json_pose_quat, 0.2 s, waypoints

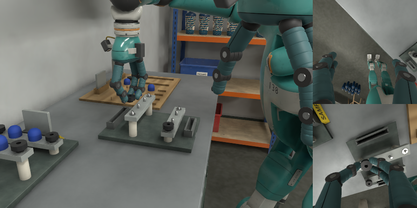R 536 -151 963, -1 -1 -100, -86 -52 1, 18, tips 0 -17 145, 12 17 146, -12 19 146. L 508 232 1075, 0 0 -100, 0 -100 0, 126, tips 0 75 145, 12 -74 147, -12 -74 147. Base. Camera 736 435 1180, -40 -84 -36, -91 42 2
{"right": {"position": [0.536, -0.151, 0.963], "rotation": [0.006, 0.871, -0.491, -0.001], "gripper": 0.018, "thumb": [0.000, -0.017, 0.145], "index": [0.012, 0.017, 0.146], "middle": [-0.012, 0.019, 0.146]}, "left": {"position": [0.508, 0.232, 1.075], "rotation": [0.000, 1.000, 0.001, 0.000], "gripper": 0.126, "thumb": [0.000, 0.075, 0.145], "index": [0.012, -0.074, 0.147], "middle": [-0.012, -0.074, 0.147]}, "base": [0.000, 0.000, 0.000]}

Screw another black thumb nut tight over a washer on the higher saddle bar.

{"right": {"position": [0.538, -0.129, 0.961], "rotation": [0.004, 0.904, -0.428, 0.001], "gripper": 0.003, "thumb": [0.000, -0.004, 0.140], "index": [0.012, 0.005, 0.142], "middle": [-0.012, 0.008, 0.143]}, "left": {"position": [0.508, 0.232, 1.076]}}
